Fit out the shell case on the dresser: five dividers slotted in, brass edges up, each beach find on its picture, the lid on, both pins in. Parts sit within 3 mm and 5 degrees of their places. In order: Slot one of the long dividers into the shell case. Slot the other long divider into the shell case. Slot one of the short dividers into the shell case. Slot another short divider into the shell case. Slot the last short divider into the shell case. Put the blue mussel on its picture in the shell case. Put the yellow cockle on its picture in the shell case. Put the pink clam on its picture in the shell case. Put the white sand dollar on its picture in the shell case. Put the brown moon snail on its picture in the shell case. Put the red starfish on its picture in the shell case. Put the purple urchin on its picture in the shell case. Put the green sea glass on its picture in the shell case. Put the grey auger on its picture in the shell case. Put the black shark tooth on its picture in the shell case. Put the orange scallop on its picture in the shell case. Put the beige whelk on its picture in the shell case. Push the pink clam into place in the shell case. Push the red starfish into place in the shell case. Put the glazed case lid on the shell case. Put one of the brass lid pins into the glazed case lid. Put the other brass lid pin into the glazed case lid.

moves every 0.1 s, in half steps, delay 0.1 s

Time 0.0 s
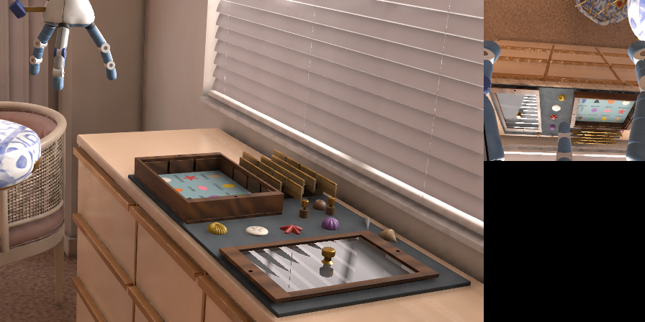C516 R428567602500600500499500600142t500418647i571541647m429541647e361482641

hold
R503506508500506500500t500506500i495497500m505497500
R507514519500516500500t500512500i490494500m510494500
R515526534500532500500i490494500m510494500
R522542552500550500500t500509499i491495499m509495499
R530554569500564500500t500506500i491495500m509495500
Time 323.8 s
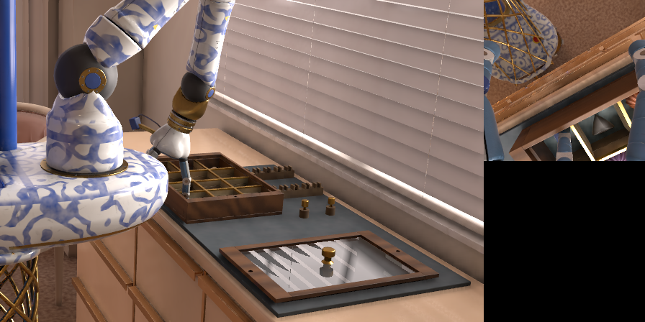C516 R460639667462593502552519584142t500418646i571541647m429541647e490508629

R510500493
hold
R503498499
R499490502
R497480501
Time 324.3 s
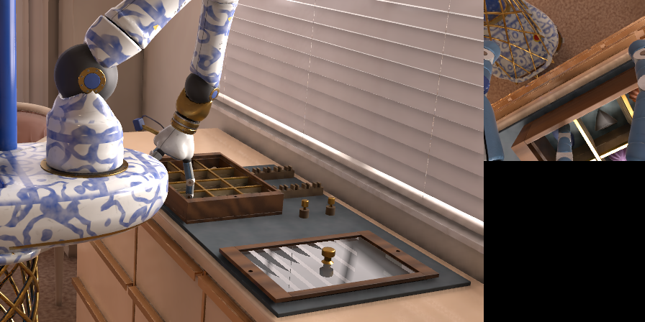C516 R462639666463593502552519584142t500418646i571541647m429541647e490508627

R498466499
R503456499
R503456499
R502466501
R500482500
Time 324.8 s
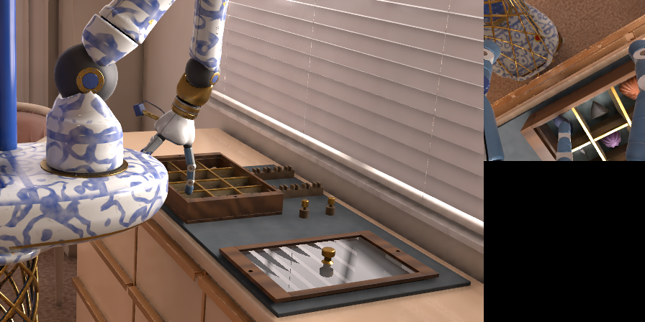C516 R462629666463593502552519584142t500418646i571541647m429541647e485501622

hold
hold
R508500493502486496500
R514500484503470493500
R522500473504452491500
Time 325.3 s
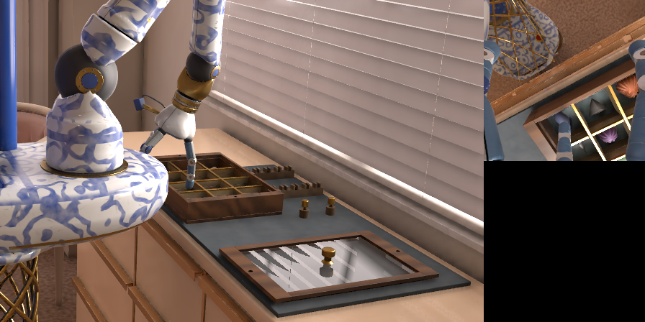C516 R463627665464593501548518586142t500418646i571541647m429541647e483500621

R529498463505434489500
R533498458503424488500
R535500454500420491500
R535500454496418494500
R535500454494418495500
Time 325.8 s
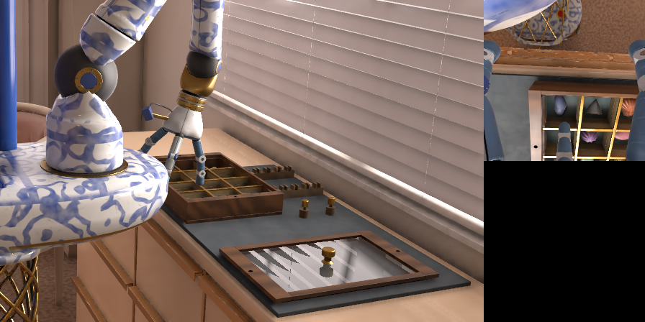C516 R471627655476596486491512599142t500418646i571541647m429541647e482499619

R535500454492418498500
R535500454490420502500
R530504459487428505500
R525510465487438505500e521516508
R516532479492462503500
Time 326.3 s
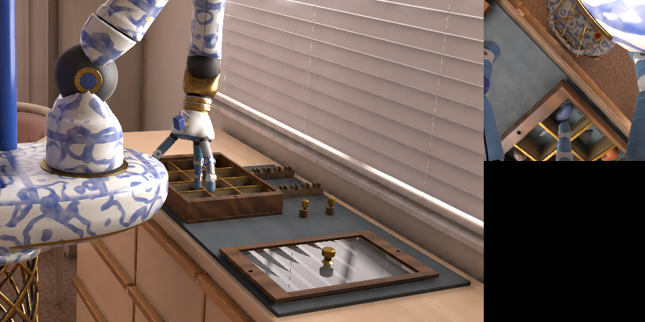C516 R481628642492594468427517566142t500418646i571541647m429541647e483499619

R504552491496486500500
R500548500
R499534502
R498516504
R499504511
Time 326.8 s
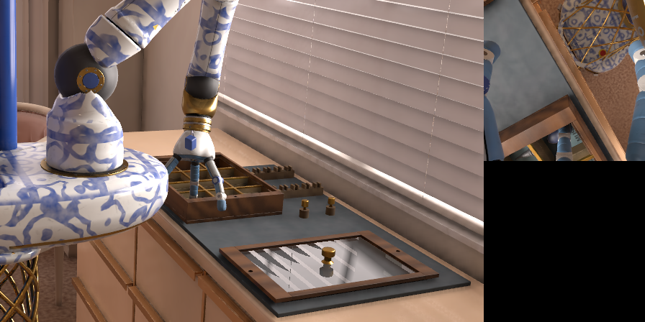C516 R483638639497593463416518552142t500418646i571541647m429541647e491508625

R500500513
R500500513
hold
R499498502
R501490498
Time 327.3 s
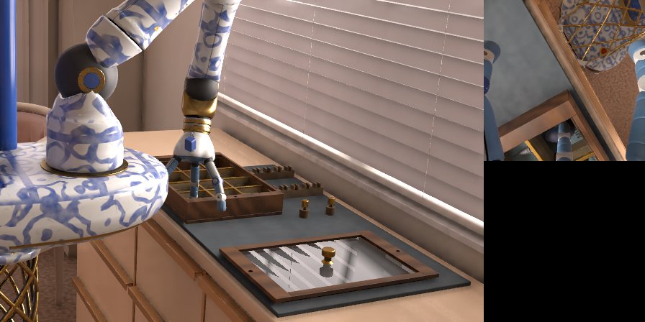C516 R483639642497593463417518552142t500418646i571541647m429541647e492509627

R501480498
R500466500
R500456500
R500458500
R499468502
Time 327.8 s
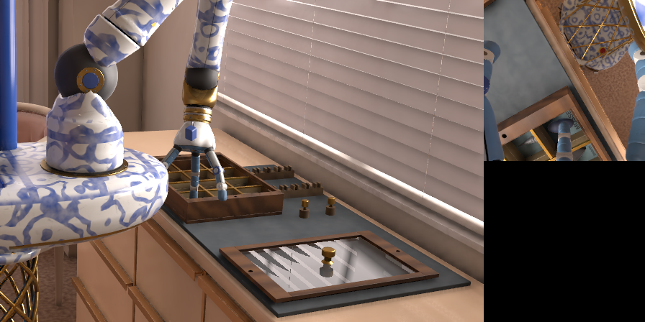C516 R483632642497593463417518552142t500418646i571541647m429541647e488504623

R502482501
hold
R500500500
hold
hold
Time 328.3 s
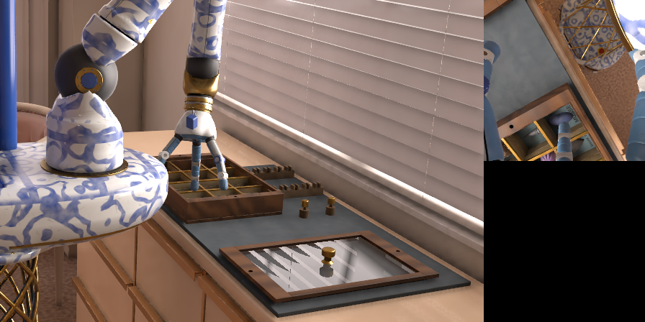C516 R483627642497593463416518552142t500418646i571541647m429541647e485501621

hold
R513500501502488501500
R528500506503474499500
R548500511503458499500
R564500514500446500500
R567504513498444499500
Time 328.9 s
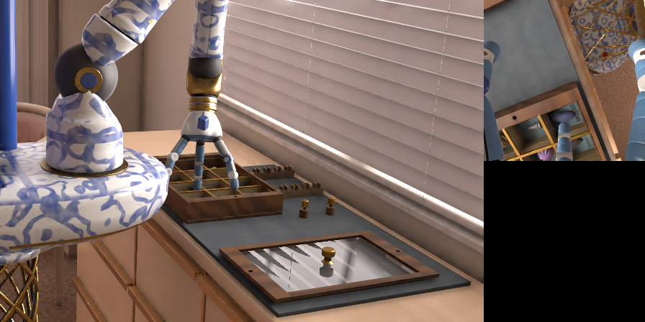C516 R489627644504593464408517536142t500418646i571541647m429541647e486501620

R554512512499452497500
R532532508501472498500
R510550502501490498500e532536522
R500548500
R499532502
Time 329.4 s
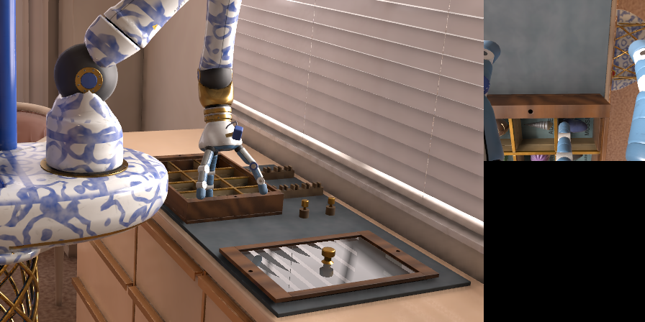C516 R501634646515593467402517504142t500418646i571541647m429541647e492507623

R496516505
R492504507
hold
hold
R500490500
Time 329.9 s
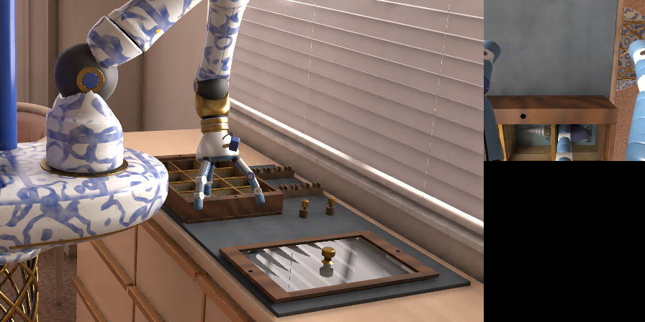C516 R500639647516593467402518504142t500418646i571541647m429541647e494511626

R501480498
R500466500
R499456502
R500458500
R500468500
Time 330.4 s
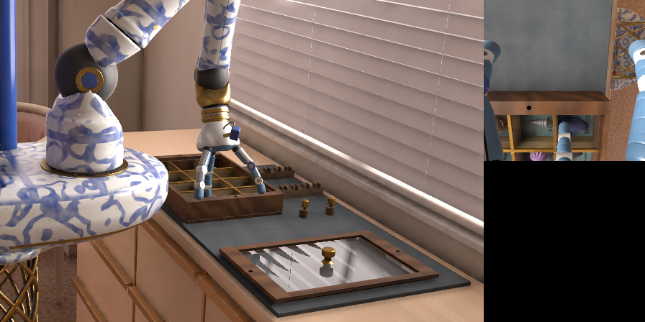C516 R500632648516593467402518504142t500418646i571541647m429541647e490506623

R500482500
hold
hold
hold
R495500506505512498500
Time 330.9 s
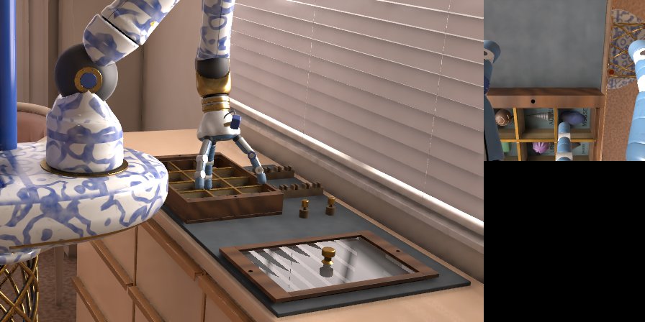C516 R500627648516593467402518504142t500418646i571541647m429541647e488503621

R488500512511528496500
R478498518516548494500
R470498526520566494500
R466498530522578495500
R465500532523582498500
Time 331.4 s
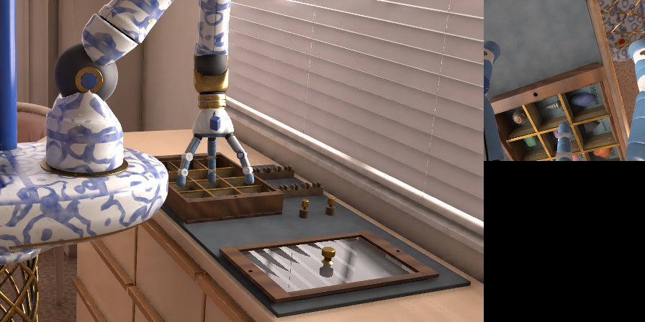C516 R494627653508596475413519546142t500418646i571541647m429541647e485501621

R464500534522584499500
R464498534519586502500e491494496
R464498534517588506500e494496495
R464500534514588509500e495496497
R462500533510586511500
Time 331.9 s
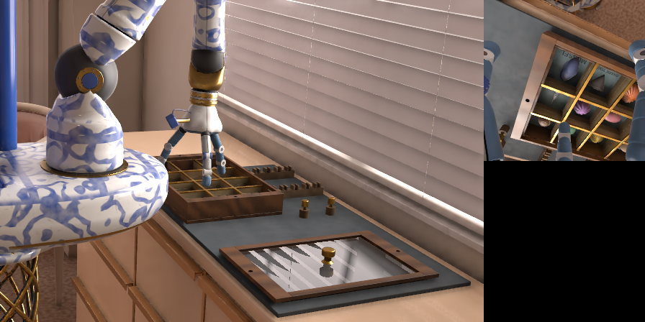C516 R484627662494599492475507597142t500418646i571541647m429541647e481499621

R462500533508586515500
R462500533508586517500
R465500532506586520500
R465500532502584523500
R465502532499582526500
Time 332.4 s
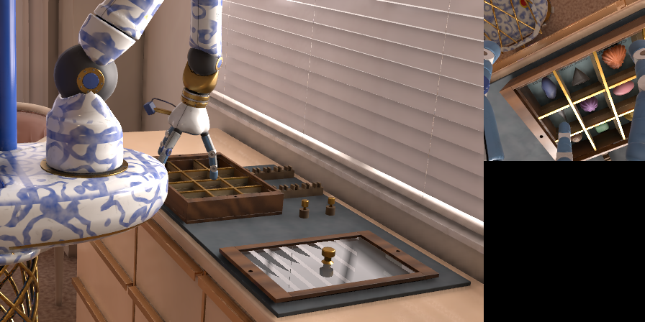C516 R473627672479597509553504584142t500418646i571541647m429541647e480498622

R466506530499574526500
R473512525498562523500
R485530513498536514500
R494548504
R498544499
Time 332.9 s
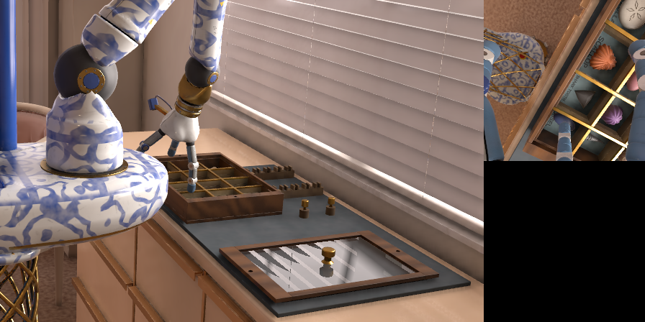C516 R466632678470593520587519546142t500418646i571541647m429541647e485502624

R499530497
R501516494
R503504493
R504500491
R502500490
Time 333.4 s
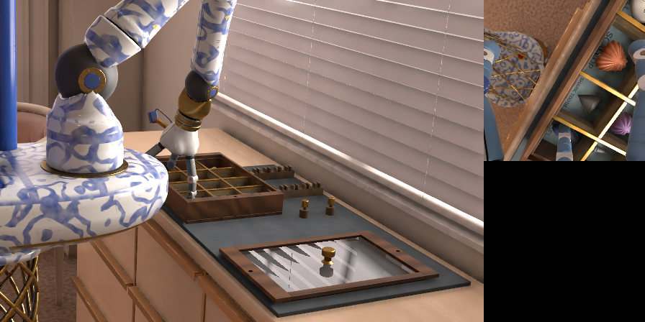C516 R466638677470593520587518546142t500418646i571541647m429541647e490507627

hold
R501496498
R502490501
R499482502
R500468500
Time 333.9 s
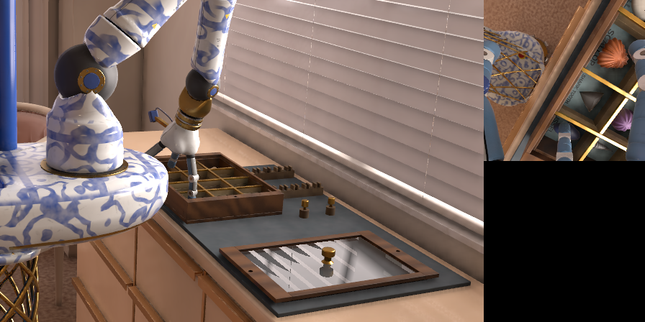C516 R467636676470593520587518546142t500418646i571541647m429541647e489507626

R500458500
R500460500
R500470500
R501484498
hold
